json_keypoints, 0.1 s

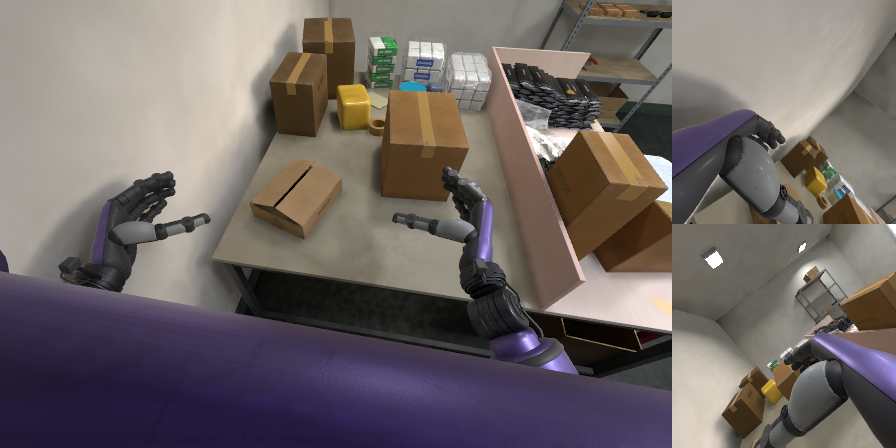R 694 -128 419, 64 75 -15, 77 -61 18, 168, tips 26 -18 216, 37 182 218, 7 183 219, -22 184 213, -49 181 180. L 558 504 434, 81 -56 -15, -58 -81 -8, 156, tips 27 9 217, 37 -171 220, 7 -174 219, -22 -175 213, -49 -175 183. Camera 110 13 992, 61 11 -78, 18 -98 0
{"right": {"points": [617.7, -218.7, 437.9, 622.0, -70.4, 402.9, 766.6, -186.0, 436.0], "thumb": [26.1, -18.5, 216.2], "index": [36.9, 182.3, 218.3], "middle": [6.9, 183.1, 219.3], "ring": [-21.9, 183.8, 212.8], "little": [-49.1, 180.7, 180.0]}, "left": {"points": [460.5, 571.8, 451.9, 507.3, 432.7, 427.0, 608.9, 575.8, 441.3], "thumb": [26.6, 9.4, 217.4], "index": [36.7, -171.5, 219.6], "middle": [7.0, -174.3, 219.2], "ring": [-21.9, -175.1, 212.7], "little": [-49.2, -174.6, 183.0]}}

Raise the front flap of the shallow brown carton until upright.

{"right": {"points": [617.9, -218.4, 437.7, 622.3, -70.1, 402.7, 766.8, -185.7, 436.0]}, "left": {"points": [481.7, 562.3, 437.9, 533.0, 434.6, 400.5, 623.8, 556.1, 427.9], "thumb": [26.6, -3.6, 217.4], "index": [36.7, -160.4, 219.6], "middle": [7.0, -162.3, 219.2], "ring": [-21.9, -163.1, 212.7], "little": [-49.0, -172.0, 184.4]}}
